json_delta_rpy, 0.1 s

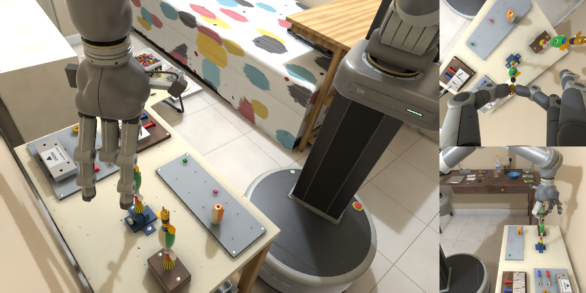R 654 -312 232, 0 0 -100, 88 48 0, 7, tips 0 -17 157, 30 101 174, 0 13 159, -30 95 176. Base. Camera 888 0 623, -62 -34 -71, -56 82 9

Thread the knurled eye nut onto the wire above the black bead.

{"arm": {"position": {"x": -0.5, "y": 2.0, "z": -2.6}, "rotation": {"roll": 0.0, "pitch": 0.0, "yaw": 0.7}, "grip": 0.00}}
